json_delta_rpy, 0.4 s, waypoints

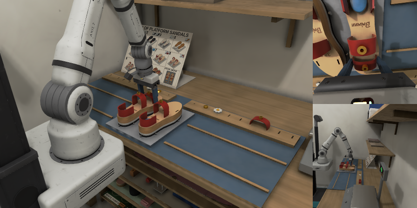R 495 76 839, 12 0 -99, 5 100 0, 69. Base. Camera -320 -633 1390, 68 56 -48, 62 -78 -3

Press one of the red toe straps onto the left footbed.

{"arm": {"position": {"x": -0.5, "y": -0.7, "z": -0.2}, "rotation": {"roll": 0.0, "pitch": 0.0, "yaw": 0.5}, "grip": 0.77}, "base": {"forward": -0.4, "left": -0.1, "turn_left": 0.0}}
